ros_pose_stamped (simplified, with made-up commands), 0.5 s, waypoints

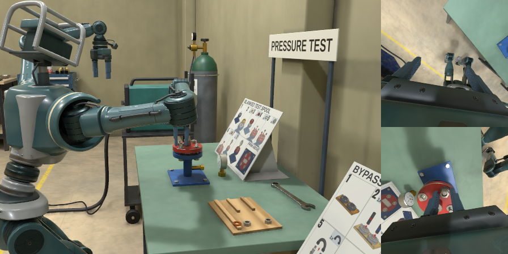R 442 -226 153, 1 0 -100, -83 56 0, 27. L 391 284 378, 0 0 -100, 0 -100 0, 110. Base. Camera -413 -1280 499, 64 74 -21, 76 -65 0
right_pose: {position: {x: 0.4423, y: -0.2255, z: 0.1535}, orientation: {x: -0.468, y: 0.884, z: 0.001, w: 0.003}}
right_gripper: {position: 0.0270}
left_pose: {position: {x: 0.3906, y: 0.2839, z: 0.3778}, orientation: {x: 1.000, y: 0.000, z: 0.000, w: 0.000}}
left_gripper: {position: 0.1100}
base: {forward: 0.0000, left: 0.0000, turn_left: 0.000}

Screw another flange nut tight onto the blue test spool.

right_pose: {position: {x: 0.4422, y: -0.2254, z: 0.1534}, orientation: {x: -0.866, y: 0.499, z: -0.001, w: 0.005}}
left_pose: {position: {x: 0.3905, y: 0.2839, z: 0.3779}, orientation: {x: 1.000, y: 0.000, z: 0.000, w: 0.000}}
base: {forward: -0.0001, left: -0.0001, turn_left: 0.000}
